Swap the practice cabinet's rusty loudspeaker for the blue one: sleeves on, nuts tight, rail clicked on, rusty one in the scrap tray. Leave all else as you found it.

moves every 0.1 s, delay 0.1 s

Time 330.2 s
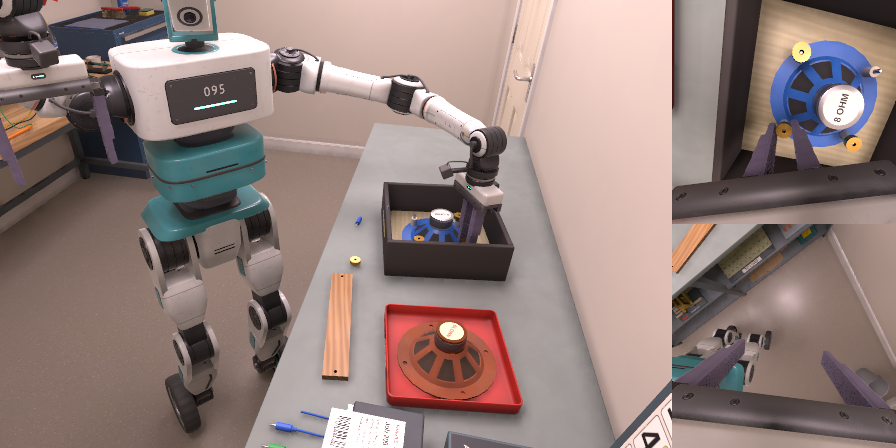C534 R391592423500600500418500442128e322546444 L583669481500600500493500600024e547598547

L500500500500559500500
L500500500500559500500
L500500500500560500500
L500500500500560500500
L500500499500560500500e500496500
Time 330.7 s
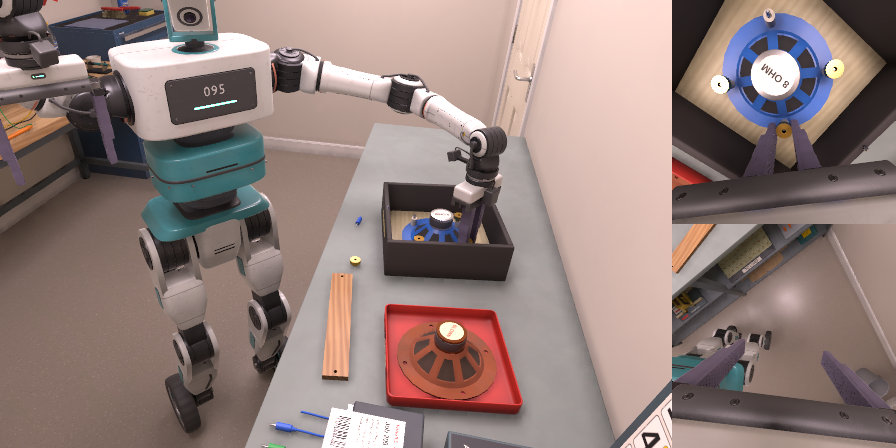C534 R391592423500600500418500442128e322546444 L583669481500600500587500550024e547598547

L500500499500560500500
L500500499500559500500
L500500499500559500500
L500500499500560500500
L500500500500560500500
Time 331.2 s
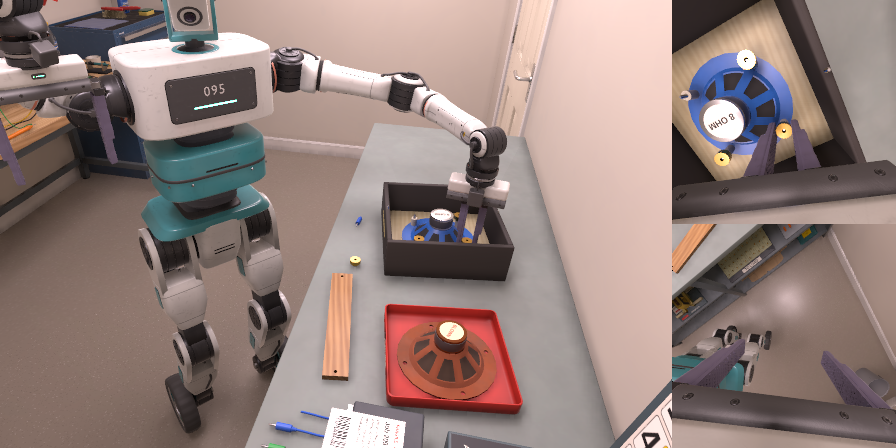C534 R391592423500600500418500442128e322545443 L583669481500600500583500444024e547597547

L500500500500560500500
L500500499500559500500
L500500499500559500500
L500500500500560500500
L500500500500558500500
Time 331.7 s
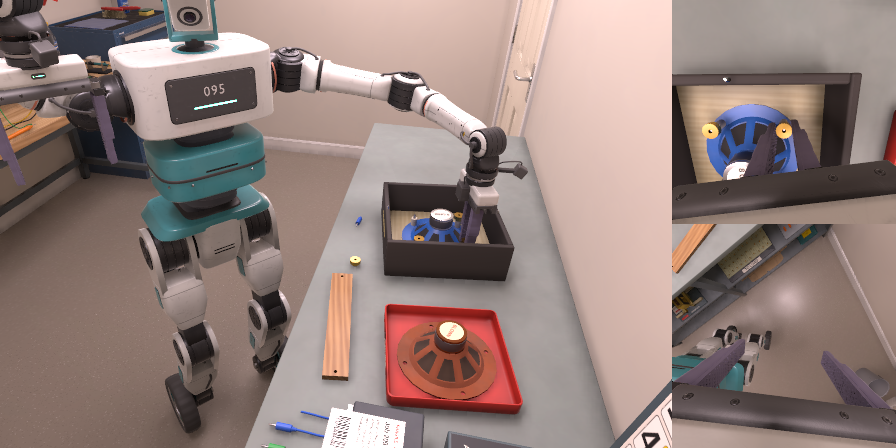C534 R391592423500600500418500442128e322545443 L583669481500600500486500401024e547596547

L500500500500546500500
L500500500500532500510
hold
L500500500500497500500
L500500500500472500500
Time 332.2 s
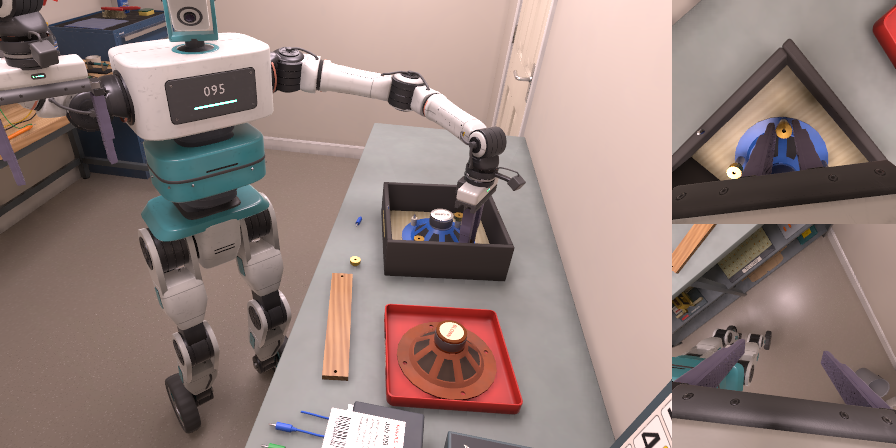C534 R391592423500600500418500442128e322545443 L583669481500600500448500415034e547596547

L500501500500451500500
L500501500500442500500
L500500500500440500500e500498500
L500500500500440500500
L500500500499441500500
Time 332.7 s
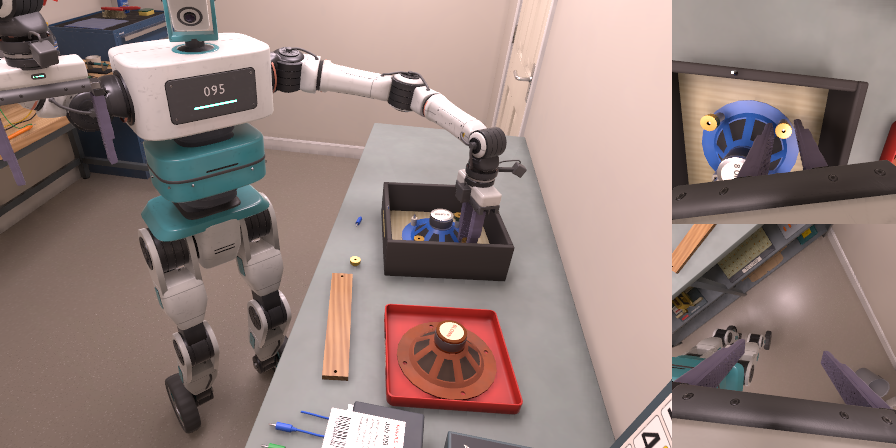C534 R391592423500600500418500442128e322546444 L583669481500600500551500414034e547596547

L500500500499441500500
L500500501500440500500
L500500500500440500500
L500500500500441500500
L500500500500441500500
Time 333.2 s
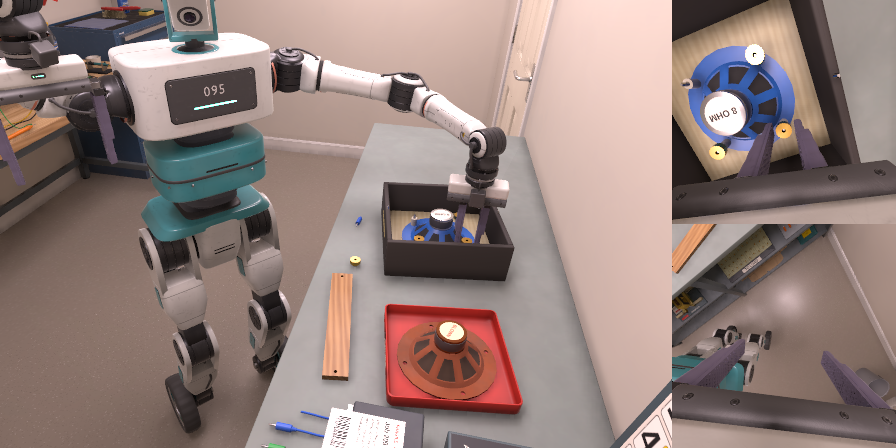C534 R391592423500600500418500442128e322545444 L583669481500600500600500497034e547597547

L500500500500440500500
L500500500499440500500
L500500500499441500500
L500500500500441500500
L500500500500440500500
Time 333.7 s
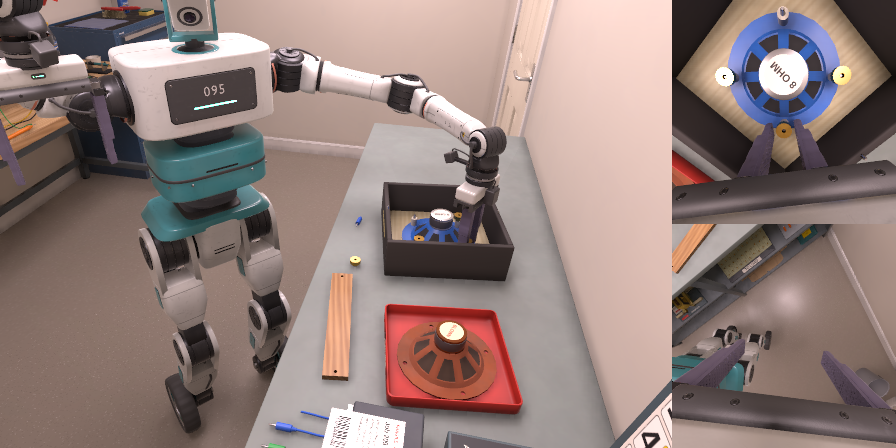C534 R391592423500600500418500442128e322545444 L583669481500600500536500593034e547598547

L500500500500440500500e501498498
L500500500500441500500
L500499499500441500500
L500500500500440500500
L500500500500440500500
